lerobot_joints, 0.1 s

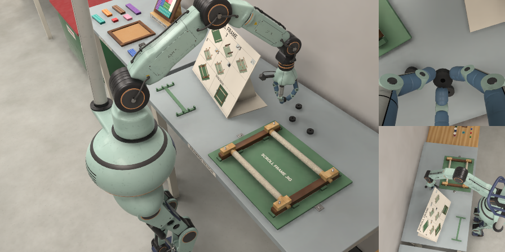R joints 11 47 80 1 49 -44, 580 -115 77, 0 0 -100, 85 53 0, 22, tips 0 -18 147, 17 10 147, -17 10 146. Torso joints 314. Base. Camera -298 -1018 1047, 33 67 -66, 86 -51 -10
{"j1.pos": 11.1, "j2.pos": 46.5, "j3.pos": 80.1, "j4.pos": 1.4, "j5.pos": 48.5, "j6.pos": -44.0, "grip.pos": 16, "thumb_x.pos": 0.0, "thumb_y.pos": -17.6, "thumb_z.pos": 146.7, "index_x.pos": 17.1, "index_y.pos": 10.3, "index_z.pos": 146.5, "middle_x.pos": -17.0, "middle_y.pos": 9.6, "middle_z.pos": 146.1, "t1.pos": 314.2, "forward.pos": 0.0, "left.pos": 0.0, "turn_left.pos": 0.0}

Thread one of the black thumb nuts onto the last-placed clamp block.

{"j1.pos": 14.2, "j2.pos": 40.0, "j3.pos": 93.5, "j4.pos": 2.0, "j5.pos": 42.3, "j6.pos": -61.2, "grip.pos": 5, "thumb_x.pos": 0.0, "thumb_y.pos": -11.7, "thumb_z.pos": 144.8, "index_x.pos": 10.1, "index_y.pos": 5.3, "index_z.pos": 143.5, "middle_x.pos": -11.0, "middle_y.pos": 7.6, "middle_z.pos": 144.1, "t1.pos": 314.2, "forward.pos": 0.0, "left.pos": -0.1, "turn_left.pos": 0.0}
